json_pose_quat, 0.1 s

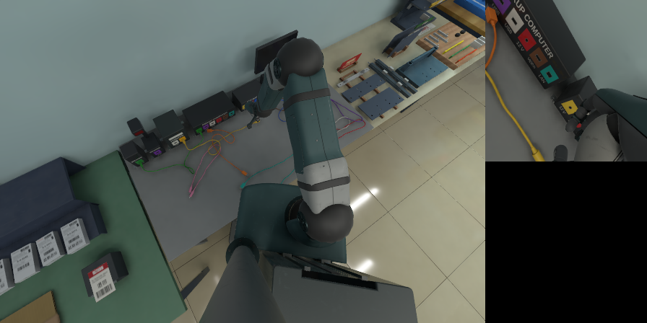R 580 208 74, 15 -23 -96, 74 67 -5, 13, tips 18 27 106, 18 67 108, 6 43 74. Base. Head 9 69. Camera -5 182 903, 36 5 -93, 15 -99 0
{"arm": {"position": [0.580, 0.208, 0.074], "rotation": [0.114, 0.396, 0.908, -0.075], "gripper": 0.013, "thumb": [0.018, 0.027, 0.106], "index": [0.018, 0.067, 0.108], "middle": [0.006, 0.043, 0.074]}, "base": [0.000, 0.000, 0.000], "head": [0.149, 1.200]}

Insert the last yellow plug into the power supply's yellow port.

{"arm": {"position": [0.594, 0.187, 0.061], "rotation": [0.105, 0.440, 0.890, -0.063]}}
